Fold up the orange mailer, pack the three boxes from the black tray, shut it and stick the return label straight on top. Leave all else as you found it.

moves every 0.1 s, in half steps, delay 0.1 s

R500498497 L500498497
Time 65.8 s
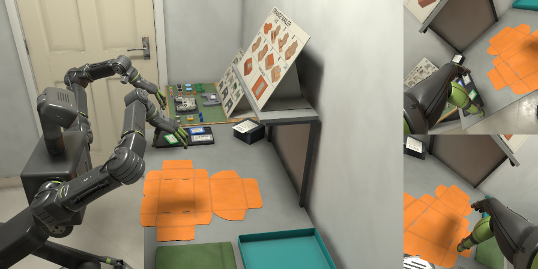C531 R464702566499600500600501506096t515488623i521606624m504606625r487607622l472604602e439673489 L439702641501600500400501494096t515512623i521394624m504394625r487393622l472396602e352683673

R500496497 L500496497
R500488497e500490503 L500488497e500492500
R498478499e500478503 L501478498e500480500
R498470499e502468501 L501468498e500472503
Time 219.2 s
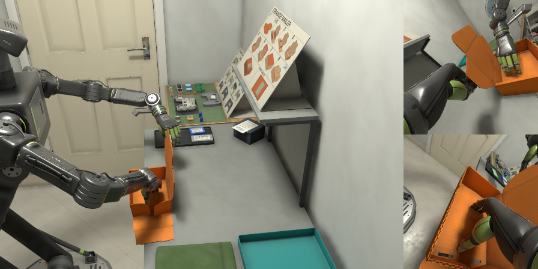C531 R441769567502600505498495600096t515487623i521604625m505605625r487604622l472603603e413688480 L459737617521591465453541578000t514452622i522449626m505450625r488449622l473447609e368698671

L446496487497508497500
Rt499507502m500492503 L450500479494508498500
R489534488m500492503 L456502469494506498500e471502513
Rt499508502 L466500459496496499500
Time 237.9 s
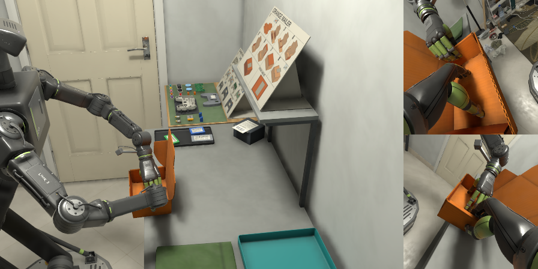C531 R447762547496597523484476596012t516536623i520563625m504564625r488564621l472563609e400702469 L439769578502600498467503594096t516513623i521399626m505399624r488395622l472397603e379705653

Re522462489
Re522460492
Re522460495
Re523460498
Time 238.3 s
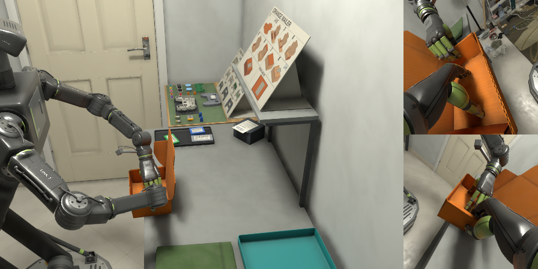C531 R447762547496597523484477596012t515536623i520563625m504563625r488563621l472563609e403696467 L439769578502600498467503594096t516513623i521399626m505399624r488395622l472397603e379705653

Re522460502
R500504497e520462504
Re521464507
Rm500493497r500496499l499498500e521464509
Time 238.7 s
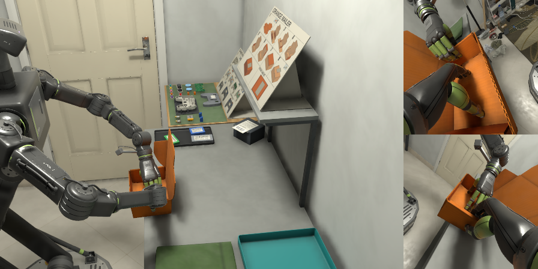C531 R447762547496597523483476596012t515536623i520563625m504563625r488563621l472563609e408687468 L439770578502600498467503594096t516513623i521399626m505399623r488395622l472397603e379705653

Re520468514
R500504497500502503500e517468514
Rl501497499e519468518
Re517468517
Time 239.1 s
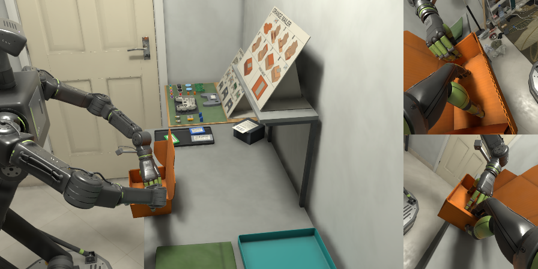C531 R447762547496597523484476596012t515536623i520562625m504563625r488563621l471563610e412679470 L439770578502600498467503594096t516513623i521399626m505399623r487395622l472397603e379705653

Re516470518
Re515470520
Re512478517
hold
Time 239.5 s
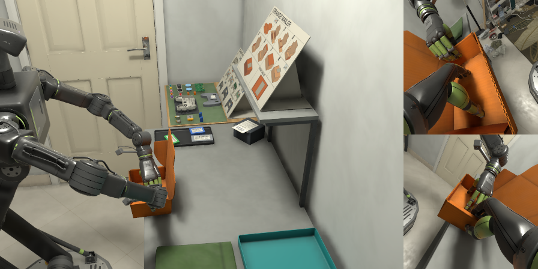C531 R447762547496597524484476596012t515536623i520562625m504563624r488563621l472562609e416672475 L439770578502600498467503594096t516513623i521399626m505399623r487395622l472397603e379705653

hold
hold
R499504494506500502500t504523490i500482493m500492497r500496499
R501504493513500503500t504524489i500481492
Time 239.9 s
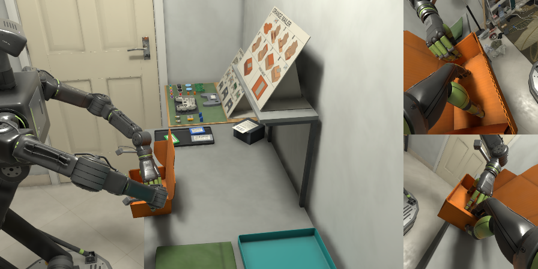C531 R447762547496597523484476596012t515536623i520562625m504563624r488563621l472562609e417670476 L439769578502600498467503594096t516513623i521399626m505399623r488395622l472397603e379705653

R501504493517502504500t504525489i500480492m500490496
R499504492517502504500r500495499
R499504492517502504500
R501502493517502504500
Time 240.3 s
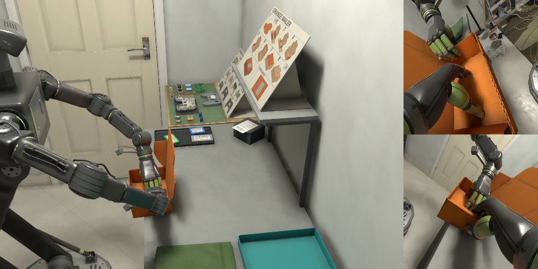C531 R447762547494594534484466593009t515538623i521561625m504562624r487563621l472564609e415675473 L439769578502600498467503594096t516513623i521399626m505399623r488395622l472397603e379705653

R501502493t504522491r501495499
hold
hold
hold
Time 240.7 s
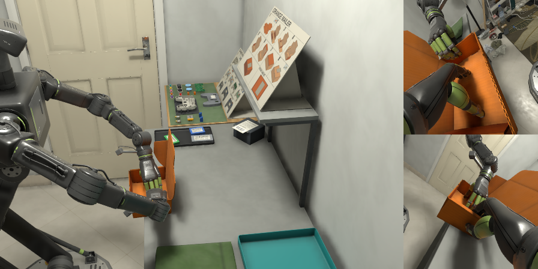C531 R447762546493591540484459590005t515539622i521558624m504560623r488561621l472565610e414679473 L439769578502600498467503594096t516513623i521399626m505399623r488395622l472397603e379705653

hold
R498500499493502499500t504518493i499485494m501495498l501494499
R499500502481502498500t503515495i500486495m501495499r500497499
R499502504476502498500t503513495i500487495m501496499
R499502504476502498500t503512496m500496499e508474506
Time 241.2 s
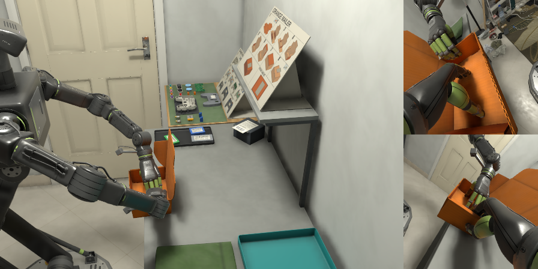C531 R447762547494594534484466593005t515539622i520558624m504560624r488560621l472563609e415676473 L439770578502600498467503594096t516513623i521399626m505399623r487395622l472397603e379705653

R497502503475500495500i499489496m500497499
R499504504475500495500m500496499e512472517
R499504504474500497500r500499500e510474519
R499504504474500497500m500497499
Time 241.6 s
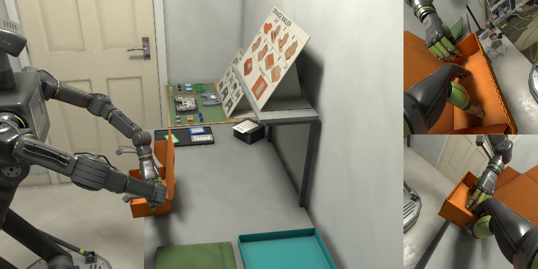C531 R447762547498599515483484597005t516538623i521558624m504559624r488559621l472560609e417669476 L439769578502600498467503594096t516513623i521399626m505399623r487395622l472397603e379705653

R498506506474500497500e515474533
R501506506477500497500
R500506503486500499500
hold
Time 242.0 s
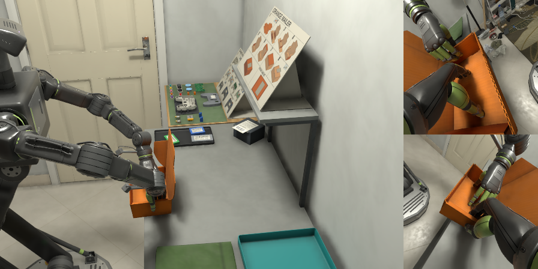C531 R447762547501600497483503599005t516538623i521557624m504558624r488559621l473559609e420662482 L439770578502600498467503594096t516513623i521399626m505399623r488395622l472397603e379705653

hold
R500504500t501510497i499493498r500499500
R500502500t500503499i500498499m500499500e498510493
R500500500t500499500i500501500m500501500r500501500l500501500e496510489
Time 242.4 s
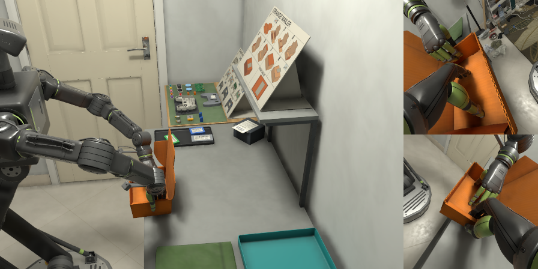C531 R447762547501600495483505598005t516538623i521557624m504558624r488559621l473559609e421661484 L439770578502600498467503594096t516513623i521399626m505399623r488395622l472397603e379705653

R499492502t500497500i500503500m500503500r500504500l500504500e496502489
R496456502t500495500i500505500m500505500r500504500l500506500e495480481
R496420499503502500500t500497500i500502500m500502500e486460460
R499416486511512499500t500491501i500508501m500508501r500508500l500510500e474464437
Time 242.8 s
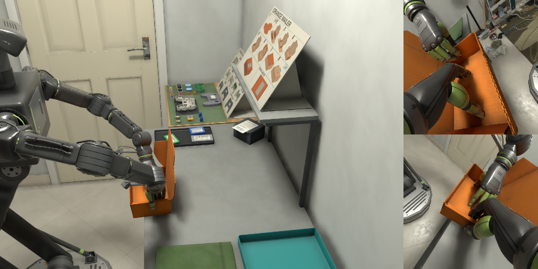C531 R447758547501600494483506598011t516534624i521561624m504561624r488562621l473562609e419661480 L439770578502600498467503594096t516513623i521399626m505399623r488395622l472397603e379705653

R503434471520520501500t499496501i500502501m500502501r500503500l500503500
R506452464523524501500i500502501l500502500
R509466464526524500500t499505500i500496500m500496500r500496500l500495501
R509472464526524500500i500495500m500496500r500496500
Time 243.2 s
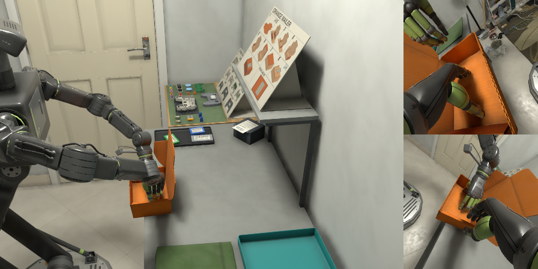C531 R447743542501600506496494600022t515528625i521565625m504565625r488566621l473568609e412656465 L439770578502600498467503594096t516513623i521399626m505399623r488395622l472397603e379705653

R509474464524526499500t500506500i500495500m500496500r500496500l500495500
R511474462524526499500t500505500i500496500m500496500r500496500l500494500
R516476459524524499500t500504500i500495500m500496500r500496500l500494500
R524482455525524498500t500505500i500495500m500496500r500496500l500495500
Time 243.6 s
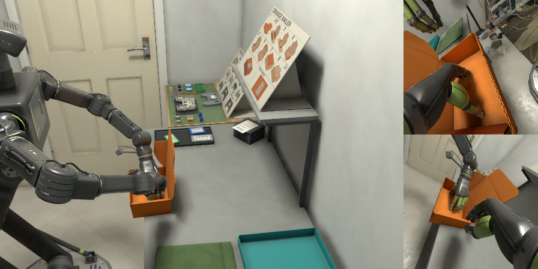C531 R449736534505597525515475596010t515535625i521560625m504561625r488562621l473562609e401660451 L439770578502600498467503594096t516513623i521399626m505399623r488395622l472397603e379705653

R528490453522524495500t500504500i500495500m500496500r500496500l500494500
R520496470513514497500t500505500i500495500m500495500r500496500l500494500
R509498492t500504500i500495500m500495500r500496500
R503500503500500500500t500503500m500495500r500495500
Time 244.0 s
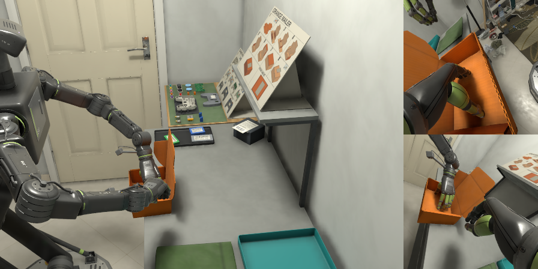C531 R454733525512592538529460587000t515540625i521554626m504555625r488556621l473555610e392666443 L439770578502600498467503594096t515513623i521399626m505399623r487395622l472397603e379705653

Rt500506498i500497498m500499499r500496500
R507502504t502517493i499491496m500497498r500497500
R540504505500492500500t503528487i498485493m500495497
R573504508500486500500t505532483i498481492m501492497
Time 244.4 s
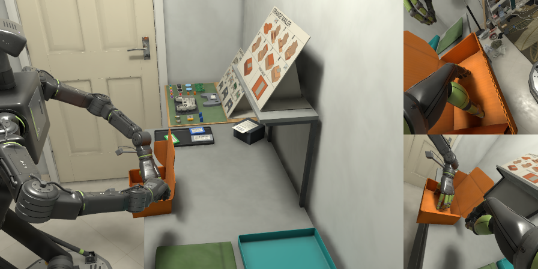C531 R455733525513591538529460587000t515544624i521552625m504552624r488552621l473553609e392667443 L439770578502600498467503594096t515513623i521399626m505399623r488395622l472397603e379705653

R585508523499486502500i499480491m501493496
R579512539499490502500t506529484
R557518560500494500500m500492496
R531520567
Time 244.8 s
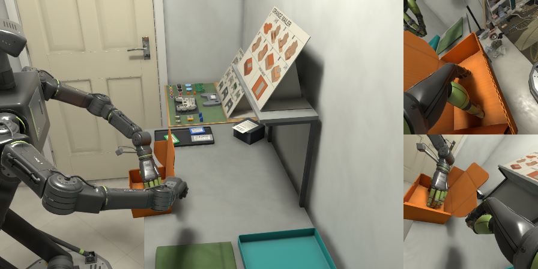C531 R471735530508591540520459589000t514548623i520553626m505552624r488551621l473553609e405671456 L439770578502600498467503594096t516513623i521399626m505399623r488395622l472397603e379705653

R493512541498498499500
R460500508498496499500
R444496493501494498500
R444498495504492498500
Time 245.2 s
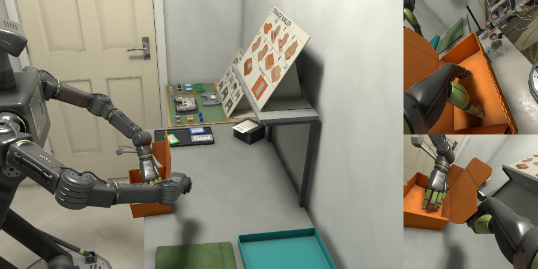C531 R471737539507592540518460590000t513548622i521553626m504552625r488551621l473553609e408673461 L439770578502600498467503594096t516513623i521399626m505399623r488395622l472397603e379705653

R445500507506492499500
R449500518506494499500
R456498531504504501500
R464498540503516500500
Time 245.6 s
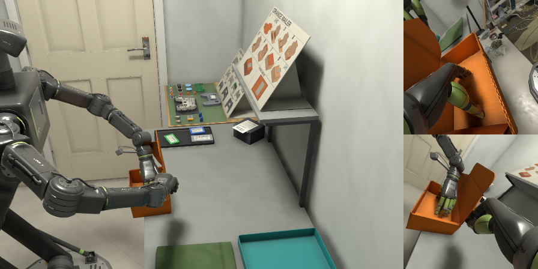C531 R459738539506590543513457589000t513548623i520552626m504552625r488551621l473553609e403673454 L439770578502600498467503594096t516513623i521399626m505399623r488395622l472397603e379705653

R476496542503524500500
R487494541503530500500
R494494542504532498500t505525487i499482492m501494497
R498494543505530497500t505523488i499483492m501496497
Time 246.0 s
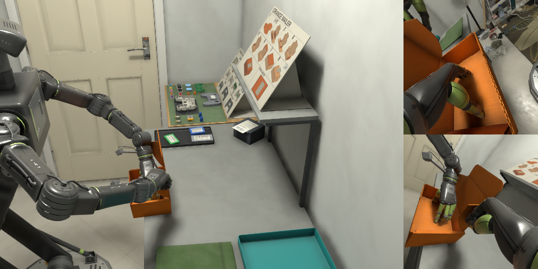C531 R454737546514589543528455585000t513548623i521552626m504550624r488551621l473553609e400673452 L439770578502600498467503594096t516513623i521399626m505399623r488395622l472397603e379705653

R504496537505530497500i499483493
R509498530507532495500t505524487i499482492
R514500527508530494500t506527485i499480491m501493496
R515502526509530492500t505526486i498481491
